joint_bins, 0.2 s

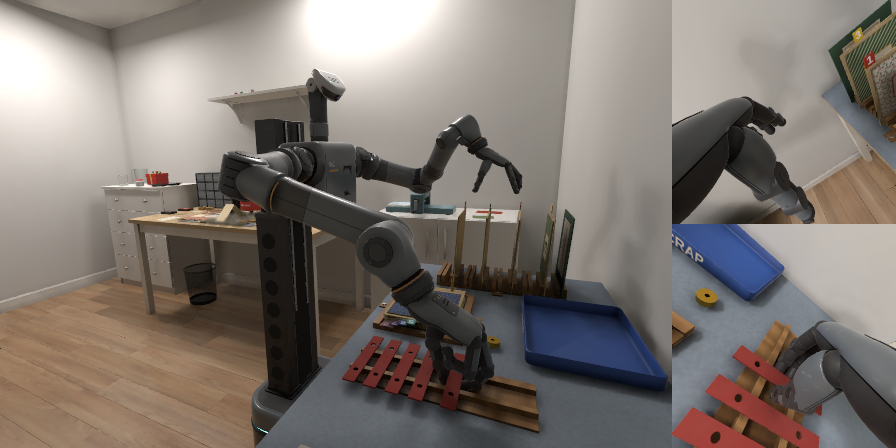R joints 30 88 -47 84 91 -35 3, 590 -556 21, 0 1 -100, 100 2 0, 16, tips 17 32 124, 25 64 125, 6 64 124, -13 40 65. L joints 52 50 -31 117 47 -99 54, 598 154 233, 0 0 -100, -100 0 0, 96, tips 17 13 122, 29 -106 123, 6 -107 125, -18 -107 121. Torso joints 577. Base. Camera 655 -1051 348, -46 87 -19, 89 46 -3

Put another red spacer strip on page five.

129 132 131 132 133 124 124 2 128 129 128 128 127 128 128 127 128 128 128 127 128 128 128 128 128 128 128 255 128 128 128 128 128 128 128 128 128 128 128 128 128 128 128 128
